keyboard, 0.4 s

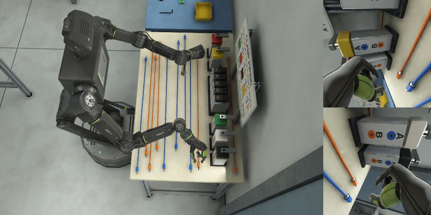R 175 1527 391, -2 61 -79, 100 -4 -5, 13, tips 15 27 125, 15 67 125, 6 44 75, -10 40 66, -22 39 60. L 205 1527 1090, 5 61 79, -100 2 5, 14, tips 15 -26 125, 15 -66 125, 6 -44 75, -10 -40 66, -21 -39 59. Base. Camera 1607, -1 91 42, 100 1 0

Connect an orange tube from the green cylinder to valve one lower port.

R> d6 f13 s1 L> d6 f13 x1
